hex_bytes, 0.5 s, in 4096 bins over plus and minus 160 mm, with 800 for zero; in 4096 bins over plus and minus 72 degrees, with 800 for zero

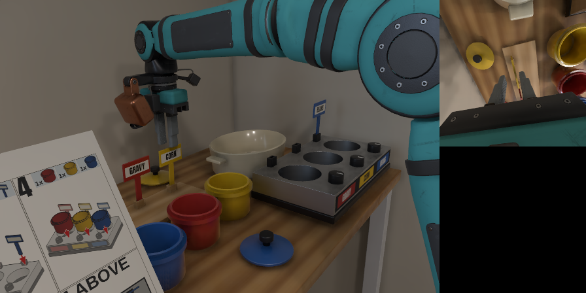R -133 237 777, 0 100 0, 77 0 -63, 28. Camera 380, -1 31 95, 100 4 0

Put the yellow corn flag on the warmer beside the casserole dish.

80080291D800800800BEA
